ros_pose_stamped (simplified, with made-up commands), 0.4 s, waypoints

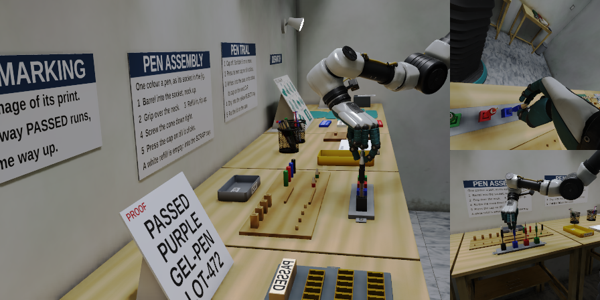R 495 -317 131, 0 0 -100, 0 100 0, 16, tips 15 32 124, 24 62 125, 6 62 125, -10 40 66, -22 39 60. Base. Camera 1478 355 394, -62 -76 -20, -77 64 -5
pose: {position: {x: 0.4950, y: -0.3168, z: 0.1314}, orientation: {x: -0.002, y: 1.000, z: 0.002, w: 0.001}}
gripper: {position: 0.0155}
thumb: {thumb_x: 0.0147, thumb_y: 0.0316, thumb_z: 0.1240}
index: {index_x: 0.0236, index_y: 0.0622, index_z: 0.1252}
middle: {middle_x: 0.0063, middle_y: 0.0621, middle_z: 0.1254}
ring: {ring_x: -0.0099, ring_y: 0.0401, ring_z: 0.0663}
little: {little_x: -0.0216, little_y: 0.0388, little_z: 0.0597}
base: {forward: 0.0000, left: 0.0000, turn_left: 0.000}

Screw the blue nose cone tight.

pose: {position: {x: 0.4955, y: -0.3174, z: 0.1308}, orientation: {x: 0.000, y: 1.000, z: 0.002, w: 0.000}}
gripper: {position: 0.0104}
thumb: {thumb_x: 0.0147, thumb_y: 0.0356, thumb_z: 0.1240}
index: {index_x: 0.0236, index_y: 0.0582, index_z: 0.1252}
middle: {middle_x: 0.0063, middle_y: 0.0571, middle_z: 0.1254}
ring: {ring_x: -0.0100, ring_y: 0.0399, ring_z: 0.0657}
little: {little_x: -0.0216, little_y: 0.0387, little_z: 0.0597}
base: {forward: -0.0002, left: -0.0003, turn_left: 0.001}
